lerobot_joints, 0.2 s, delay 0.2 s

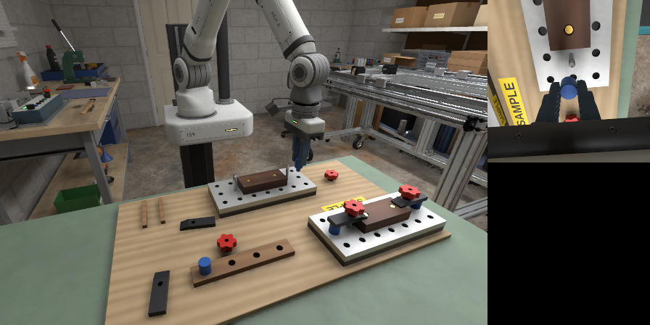R joints -24 33 108 0 39 112, 529 207 102, 0 -1 -100, -100 -5 0, 21. Torso joints 577. Base. Camera 1048 -112 404, -84 26 -47, 30 95 -1
{"j1.pos": -23.9, "j2.pos": 33.4, "j3.pos": 107.7, "j4.pos": -0.4, "j5.pos": 39.1, "j6.pos": 111.6, "grip.pos": 19, "t1.pos": 576.5, "forward.pos": 0.0, "left.pos": 0.0, "turn_left.pos": 0.0}

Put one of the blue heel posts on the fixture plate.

{"j1.pos": -24.9, "j2.pos": 34.6, "j3.pos": 108.4, "j4.pos": 0.0, "j5.pos": 37.3, "j6.pos": 112.2, "grip.pos": 0, "t1.pos": 576.6, "forward.pos": 0.1, "left.pos": 0.0, "turn_left.pos": 0.0}
